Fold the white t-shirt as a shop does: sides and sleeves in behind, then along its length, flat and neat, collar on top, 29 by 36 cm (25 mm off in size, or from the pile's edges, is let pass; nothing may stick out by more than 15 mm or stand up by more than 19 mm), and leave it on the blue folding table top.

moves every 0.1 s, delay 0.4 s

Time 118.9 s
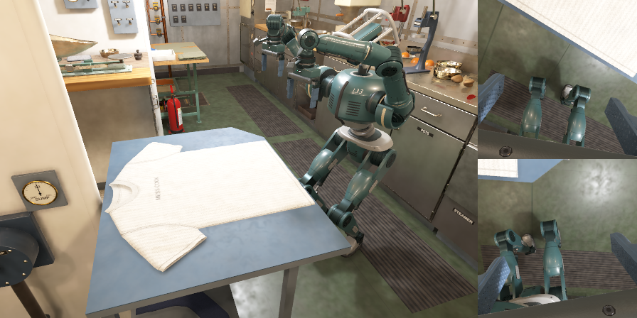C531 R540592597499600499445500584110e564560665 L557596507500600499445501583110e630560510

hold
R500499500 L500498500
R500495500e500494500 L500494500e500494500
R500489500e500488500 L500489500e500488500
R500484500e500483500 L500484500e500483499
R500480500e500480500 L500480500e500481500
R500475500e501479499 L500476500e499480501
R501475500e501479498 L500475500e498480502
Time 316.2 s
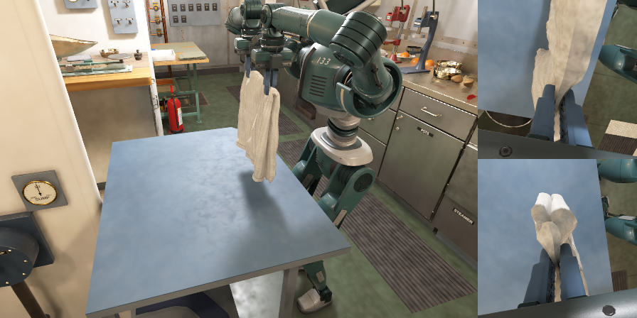C531 R511574515500600500596500528007e497536587 L524575469500600500596500527007e560524403

hold
hold
hold
hold
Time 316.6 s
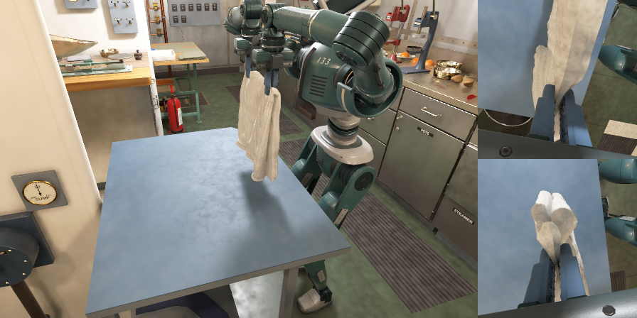C531 R511574515500600500596500528007e498536587 L524575469500600500596500527007e559524403

hold
hold
hold
hold
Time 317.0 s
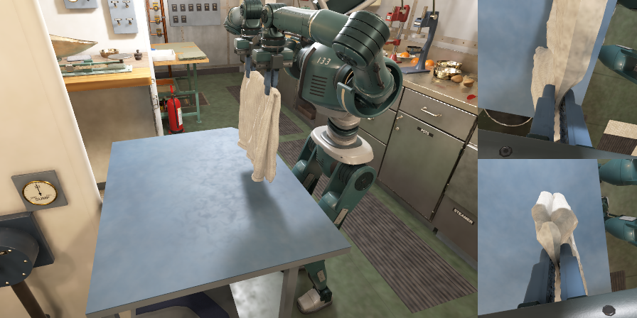C531 R511574515500600500596500528007e498536587 L524575469500600500596500527007e559524403

hold
hold
hold
hold
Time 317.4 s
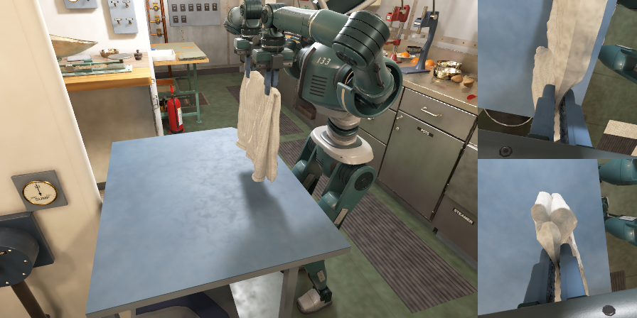C531 R511574515500600500596500528007e498536587 L524575469500600500596500527007e559524403

hold
hold
hold
R503502501 L503502501
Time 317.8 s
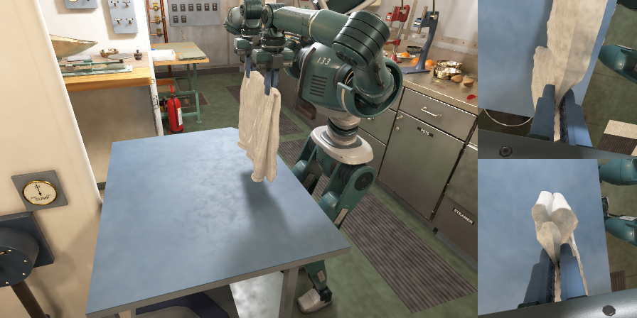C531 R511574515500600500596500528007e498536587 L524575469500600500596500527007e559524403

R506505502500500499500 L506505501500500499500
R508508502501499498500 L508508502
R510511503501499498500 L510511503501499498500e504496500
R511513503501500498500 L510513503501499497500e506493501
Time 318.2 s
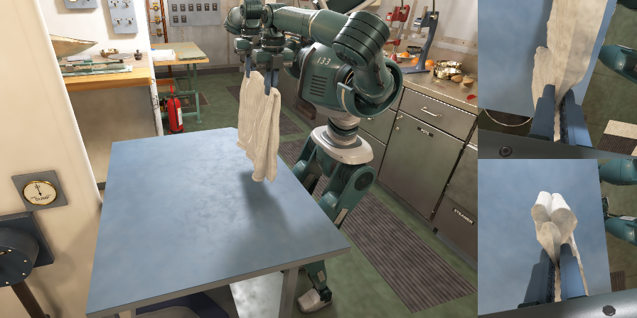C531 R511574515500600500596500528007e498536588 L525576469500600500596500527007e560524403

R509513503500500497500 L509513503501499498500e504495502
R505514501 L505514502e502498501
R500514500 L500514500e499500501
R496514499 L496513499e497502501
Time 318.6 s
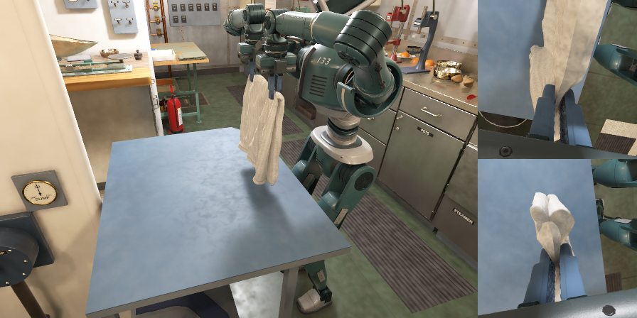C531 R515579517502600501596497528007e497538588 L529581470503600501596497528007e561523403

R493514498 L493513498
R490514497500499501500 L490514497
R488513497 L488514497500500501500
R487513496500500501500 L486513496
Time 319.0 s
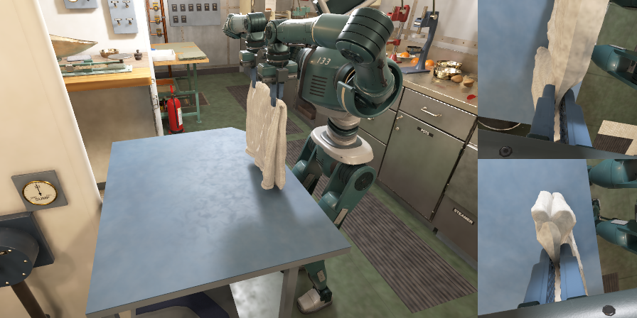C531 R516585517504600501596496528007e496542589 L529587471504600501596496528007e561523403

R485513496 L485512496
R484513496500500501500 L484512496499499501500
R483513496 L483513496
R483513495499499502500 L482513495500500501500
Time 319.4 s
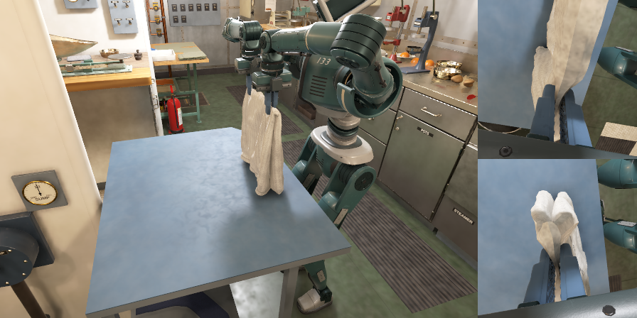C531 R511591515503600501596497528007e495545588 L524593469503600501596497527007e558526403

R484513495 L483513495500500501500
R485512495 L484512496500499502500
R485512496500500501500 L485512496
R485513497 L486512496
